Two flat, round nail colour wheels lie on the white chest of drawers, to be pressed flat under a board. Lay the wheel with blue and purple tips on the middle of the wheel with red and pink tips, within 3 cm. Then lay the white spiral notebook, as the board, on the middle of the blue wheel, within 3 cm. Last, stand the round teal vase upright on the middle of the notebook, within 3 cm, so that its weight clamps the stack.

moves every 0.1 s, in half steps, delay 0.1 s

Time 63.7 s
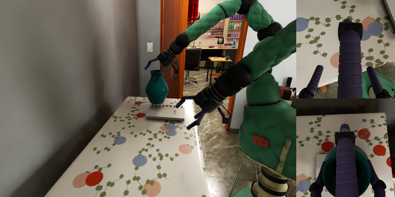C521 R509555492434574509474467591082e625466494 L539578404444576531509468594099e642477373

R569508417500486500500
R558514434500490500500
R540520454
R528522471499496497500
R515518485
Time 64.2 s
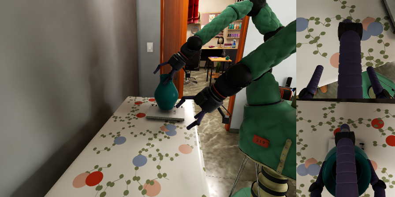C521 R519559480433574504469467589082e634469494 L539578404443576531509468594099e642478373

R510514493
R505508498
R504502500500500500500
hold
hold
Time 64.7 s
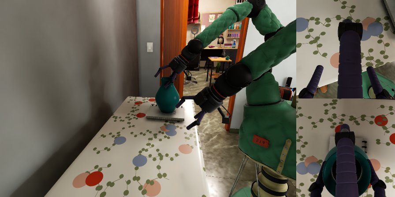C521 R519562479433575504468467589082e633470494 L539578404443576531509468594099e642478373

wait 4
R505494498
hold
hold
hold
R503498499502500501520
hold
hold
